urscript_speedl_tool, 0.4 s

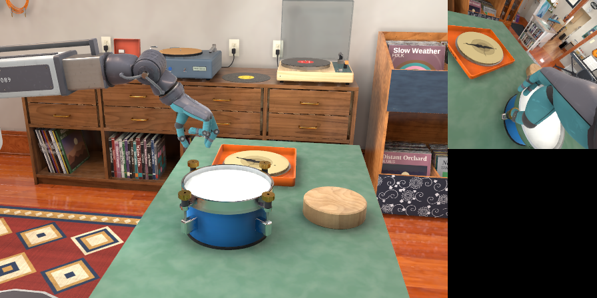R -69 410 1152, -1 100 0, 98 1 19, 41, tips 15 20 121, 24 75 123, 6 75 123, -8 31 78, -19 32 71. Base. Camera 592, 0 35 94, 100 0 0

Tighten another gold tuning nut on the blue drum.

speedl(in_tool([-0.049, -0.028, 0.008, 0.00, 0.00, 0.00]), a=5)
rq_move(143)
set_thumb([0.000, 0.000, 0.000])
set_index([0.000, 0.000, 0.000])
set_middle([0.000, 0.000, 0.000])
set_ring([0.000, 0.000, 0.000])
set_little([0.000, 0.000, 0.000])
set_base([0.000, 0.000, 0.000])
